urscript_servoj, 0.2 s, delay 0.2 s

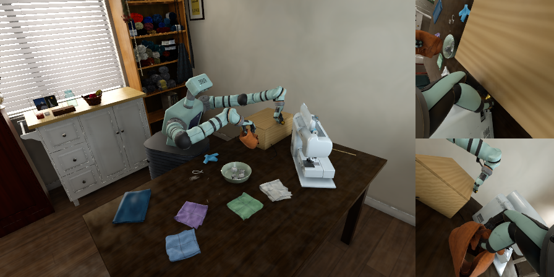R joints 106 79 -62 110 109 -61 33, 600 -132 216, 15 15 -98, 69 69 21, 6, tips 10 31 103, 17 49 104, 4 51 105. L joints 108 40 -43 39 122 -120 -63, 744 195 161, 45 22 -86, 40 81 42, 0, tips 13 -31 104, 13 -50 106, 5 -37 55. Torso joints 78. Base. Camera 891 -1321 845, -38 80 -47, 92 39 -8
servoj([1.8583, 1.3787, -1.0795, 1.9247, 1.9066, -1.0603, 0.5690]) # right
rq_move(235) # right
set_thumb([0.010, 0.031, 0.103]) # right
set_index([0.017, 0.049, 0.104]) # right
set_middle([0.004, 0.051, 0.105]) # right
servoj([1.8895, 0.6905, -0.7544, 0.6756, 2.1342, -2.0863, -1.0944]) # left
rq_move(254) # left
set_thumb([0.013, -0.031, 0.104]) # left
set_index([0.013, -0.050, 0.106]) # left
set_middle([0.005, -0.037, 0.055]) # left
set_torso([0.078])
set_base([0.000, 0.000, 0.0000])

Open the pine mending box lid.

servoj([1.8588, 1.3787, -1.0797, 1.9256, 1.9057, -1.0607, 0.5709]) # right
rq_move(255) # right
set_thumb([0.014, 0.044, 0.098]) # right
set_index([0.017, 0.042, 0.102]) # right
set_middle([0.004, 0.045, 0.103]) # right
servoj([1.8855, 0.6994, -0.7517, 0.6982, 2.1312, -2.0799, -1.0885]) # left
rq_move(255) # left
set_thumb([0.014, -0.041, 0.101]) # left
set_index([0.015, -0.038, 0.102]) # left
set_middle([0.005, -0.037, 0.054]) # left
